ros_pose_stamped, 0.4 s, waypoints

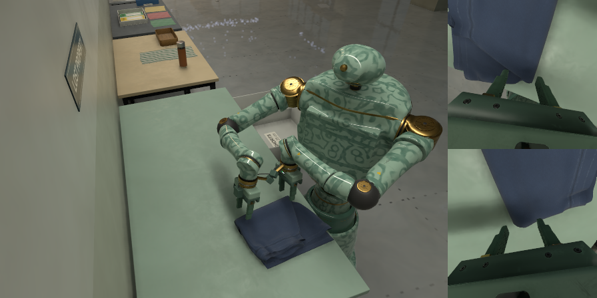R 519 -150 902, 21 5 -98, 37 92 13, 59. L 339 -76 900, 9 10 -99, -37 -92 -13, 57. Base. Camera 1101 302 1791, -57 -53 -63, -66 75 -3
right_pose: {position: {x: 0.5191, y: -0.1504, z: 0.9022}, orientation: {x: 0.194, y: 0.975, z: 0.045, w: 0.099}}
right_gripper: {position: 0.0595}
left_pose: {position: {x: 0.3391, y: -0.0763, z: 0.9005}, orientation: {x: -0.979, y: 0.191, z: -0.037, w: 0.058}}
left_gripper: {position: 0.0571}
base: {forward: 0.0000, left: 0.0000, turn_left: 0.000}

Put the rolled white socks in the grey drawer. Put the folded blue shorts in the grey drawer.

right_pose: {position: {x: 0.5192, y: -0.1502, z: 0.9021}, orientation: {x: 0.194, y: 0.975, z: 0.045, w: 0.099}}
left_pose: {position: {x: 0.3393, y: -0.0761, z: 0.9005}, orientation: {x: -0.979, y: 0.191, z: -0.037, w: 0.058}}
base: {forward: -0.0238, left: -0.0309, turn_left: 0.000}
